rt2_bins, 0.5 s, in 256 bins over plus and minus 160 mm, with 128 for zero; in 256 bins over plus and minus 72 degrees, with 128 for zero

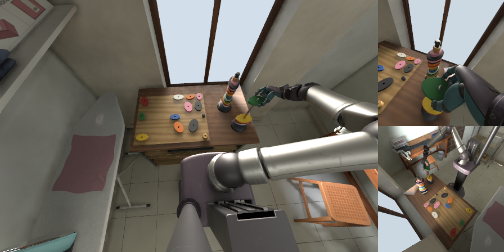R 456 -293 1122, 0 42 -91, 100 0 0, 40, tips 15 9 124, 14 84 125, 6 45 63, -10 43 56, -22 41 51. Base. Camera 5 147 1713, 46 -3 -89, -7 -100 0

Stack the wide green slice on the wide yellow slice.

0 128 128 40 128 128 128 189 128 128 128 128 128 128 128 128 128 128 128 128 128 128 128 128 128 128
